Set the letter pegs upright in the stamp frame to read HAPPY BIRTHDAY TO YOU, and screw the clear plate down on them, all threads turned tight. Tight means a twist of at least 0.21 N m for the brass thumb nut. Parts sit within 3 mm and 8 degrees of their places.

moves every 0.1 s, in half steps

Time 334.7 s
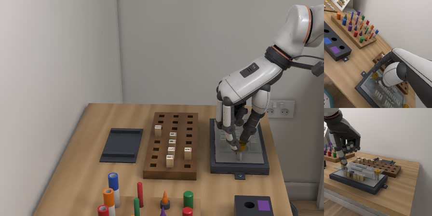C526 R543639491498600499402498482000t506552677i537582679m509563602r486558592l470557582e641539432

Rt510501499i493497498
Rt511502499i492496498
Rt512503499i493496498
Rt511505498i493494497
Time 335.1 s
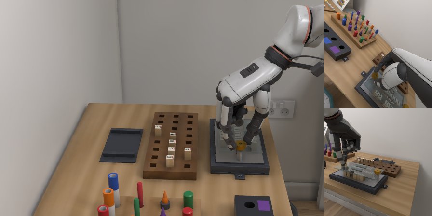C526 R543639491498600499402498482008t515546677i527588679m509563602r486558592l470557582e641539432

Rt510506498i495493497
Rt505499500i496500500
Rt503497500i498502500
Rt501495500i499504500
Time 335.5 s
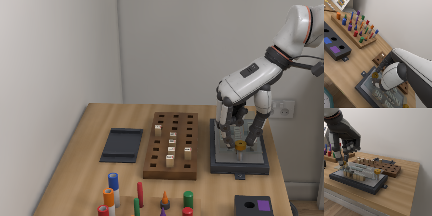C526 R543639491498600499402498482013t521543677i522590679m510563602r486558592l470557582e641539432

Rt499496500i502503500
Rt492499500i509501500
Rt485505500i515496500
Rt483509500i516492500
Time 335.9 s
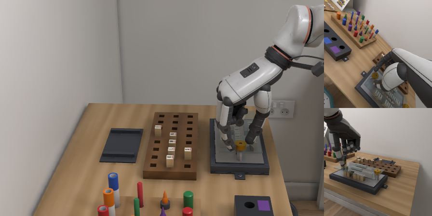C526 R543639491498600499402498482013t509543677i535590679m509563602r486558592l470557582e641539432

Rt489509499i510491499
Rt497509499i502492499
Rt504509499i496492498
Rt507508500i495492499
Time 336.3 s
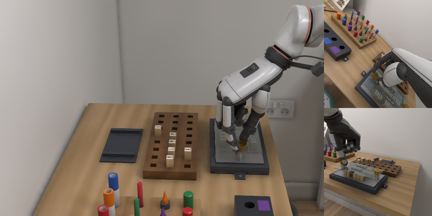C526 R543639491498600499402498482000t504553676i539582678m509563602r486558592l470557582e641539432

Rt507504501i496494499
Rt507502500i496495498
Rt508502500i495496498
Rt509501499i493497498
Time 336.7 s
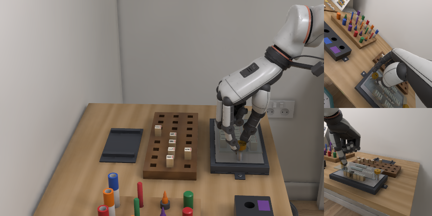C526 R543639491498600499402498482001t507551677i536584679m509563602r486558592l470557582e641539432

Rt511501499i493497498
Rt512502499i492496498
Rt512503499i493494498
Rt511505498i494493498
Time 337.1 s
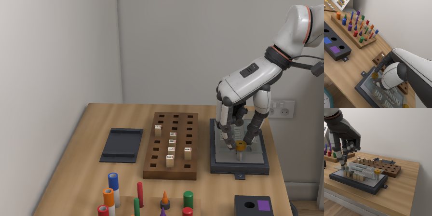C526 R543639491498600499402498482008t515546677i527588679m509563602r486558592l470557582e641539432

Rt509506498i496493498
Rt504498499i497501499
Rt502495500i499504500
Rt500495500i500504500
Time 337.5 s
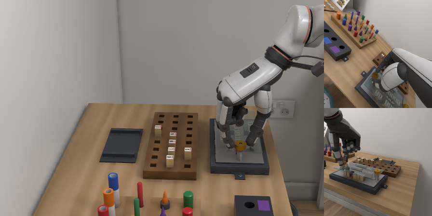C526 R543639491498600499402498482014t521542677i522591679m510563602r486558592l470557582e641539432

Rt494498500i506502500
Rt487502500i512498500
Rt483507500i516493500
Rt486509500i513492500
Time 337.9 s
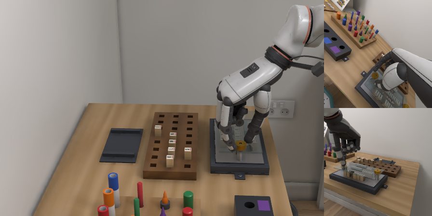C526 R543639491498600499402498482010t505544677i538588679m509563602r486558592l470557582e641539432

Rt494509500i505492499
Rt502509500i498492499
Rt507509499i495491498
Rt507505500i495493499
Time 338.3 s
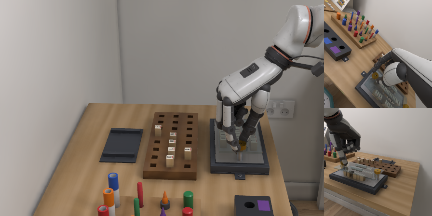C526 R543639491498600499402498482000t504553677i539582679m509563602r486558592l470557582e641539432

Ri496495498
Rt507502500i495495498
Rt509502499i495496498
Rt510501499i493496498
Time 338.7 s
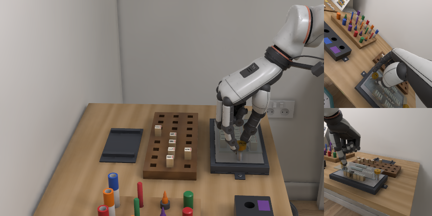C526 R543639491498600499402498482002t507550677i535585679m509563602r486558592l470557582e641539432

Rt512502499i493496498
Rt512503499i492495498
Rt513504498i493494497
Ri494494497
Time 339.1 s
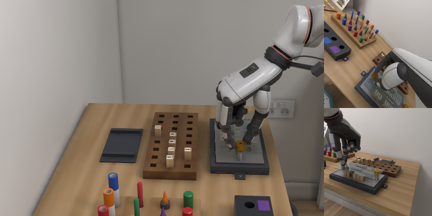C526 R543639491498600499402498482008t515546676i524588679m509563602r486558592l470557582e641539432

Rt508497500i496501499
Rt506495500i498504500
Rt505494500i500505500
Rt498497500i504503500
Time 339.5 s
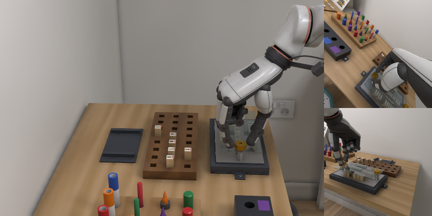C526 R543639491498600499402498482016t521541676i522592678m510563602r486558592l470557582e641539432

Rt489500500i510500500
Rt483506500i515495500
Rt484509500i515492500
Rt491509500i508492500
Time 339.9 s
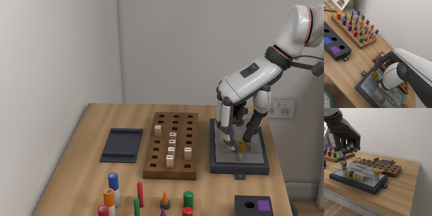C526 R543639491498600499402498482009t505545677i538588679m509563602r486558592l470557582e641539432

Rt500509500i501492499
Rt506509500i496491499
Rt507508499i495491498
Rt506503500i496494499
Rt506502500i495495498
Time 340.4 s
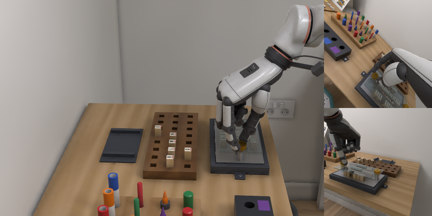C526 R543639491498600499402498482000t505553676i538582679m509563602r486558592l470557582e641539432

Rt508501500i495496498
Rt509501499i493496497
Rt512500499i493497498
Rt513500499i492496498
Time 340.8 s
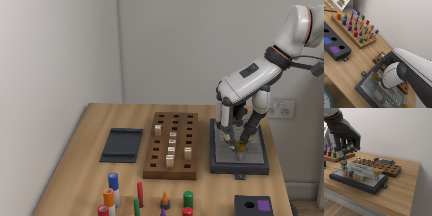C526 R543639491498600499402498482002t507551676i532585679m509563602r486558592l470557582e641539432

Rt514501499i492495498
Rt514503499i493494498
hold
Rt507503500i499496499
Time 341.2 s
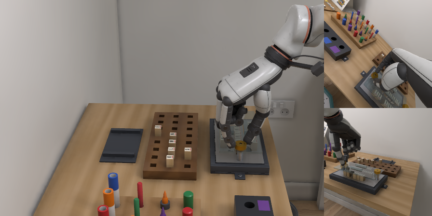C526 R543639491498600499402498481008t516546676i523588679m509563602r486558592l470557582e641539432

Rt505497500i500501499
Rt504494501i500505500
hold
hold
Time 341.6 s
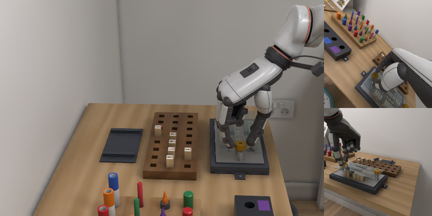C526 R543639491498600499402498482014t521542676i522591678m510563602r486558592l470557582e641539432

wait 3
Rm500499502r500500501
Ri499501500m499500502r500499502l500499502
Rm499500502l500498503
Rm499499502l500499501
R500496500m500499502l500499501
R500494500500502500500
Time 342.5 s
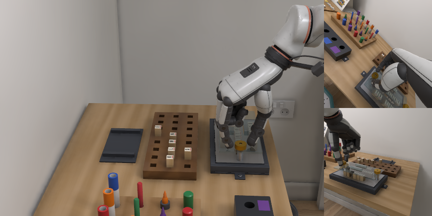C526 R543639491498600499402498482016t521540677i522593679m509562605r486557593l470556584e641539432

R500490500500506500500
R500488500500514500500
R499486498501524502500
R501486497503530501500
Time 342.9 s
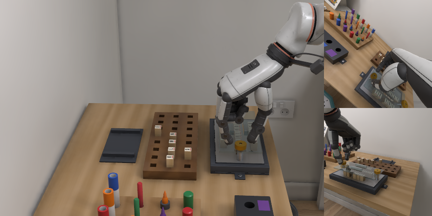C526 R543637491498600499401498490016t521540677i522593679m509562606r486557594l470555585e645539429

R501488497502534499500
R500490500500534500500
R498492501501530502500
R498494501503522501500
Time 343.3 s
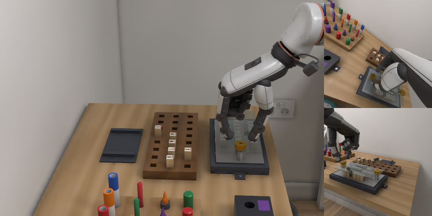C526 R544635491498600500401498515016t521540677i522594679m509562606r486557594l470555585e651541425

R499498498
hold
hold
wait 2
R502500499
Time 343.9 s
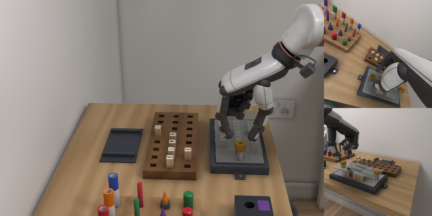C526 R543635491498600501402498521016t521540677i522594679m509562606r486557594l470555585e653542424

R502502499
hold
Rm499500500
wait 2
Rt500498500i500502500
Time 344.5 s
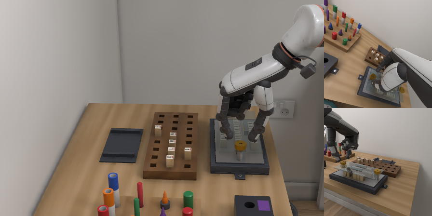C526 R544635491498600501402498521016t521540677i522594679m508562606r486557594l470555585e653542424

Rt500488502i502510502m499498511
Rt500475503i505533503m497515543
Rt501459501i506544500m498556566
Rt501458497i508536498m497575556
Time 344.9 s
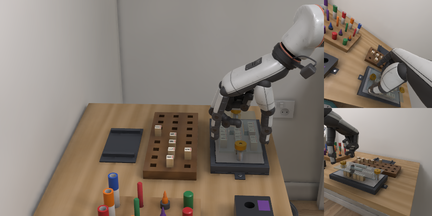C526 R544635491498600501402498521087t521505680i527633681m504595666r486557594l470555585e653542424

Ri508522496m501562525
Rt500486496i506511497m504529503
Rm503518499
Ri500503499m502511500
